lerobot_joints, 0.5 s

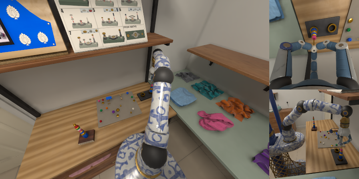R joints 39 46 8 54 -6 80 -82, 544 -338 972, 0 0 -100, 64 77 0, 16, tips 0 -16 132, 14 7 132, -14 8 132. Torso joints 472. Base. Camera 14 115 1500, 65 -32 -69, -44 -90 0
{"j1.pos": 38.8, "j2.pos": 45.6, "j3.pos": 8.3, "j4.pos": 54.3, "j5.pos": -6.1, "j6.pos": 80.4, "j7.pos": -82.3, "grip.pos": 11, "thumb_x.pos": 0.0, "thumb_y.pos": -15.7, "thumb_z.pos": 132.0, "index_x.pos": 13.8, "index_y.pos": 6.8, "index_z.pos": 132.2, "middle_x.pos": -14.2, "middle_y.pos": 7.8, "middle_z.pos": 131.5, "t1.pos": 472.0, "forward.pos": 0.0, "left.pos": 0.0, "turn_left.pos": 0.0}

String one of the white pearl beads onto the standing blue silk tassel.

{"j1.pos": 39.1, "j2.pos": 46.8, "j3.pos": 8.1, "j4.pos": 60.4, "j5.pos": -6.3, "j6.pos": 73.2, "j7.pos": -82.0, "grip.pos": 8, "thumb_x.pos": 0.0, "thumb_y.pos": -14.7, "thumb_z.pos": 132.0, "index_x.pos": 12.8, "index_y.pos": 5.8, "index_z.pos": 132.2, "middle_x.pos": -13.2, "middle_y.pos": 6.8, "middle_z.pos": 131.5, "t1.pos": 472.0, "forward.pos": 0.1, "left.pos": -0.1, "turn_left.pos": 0.0}
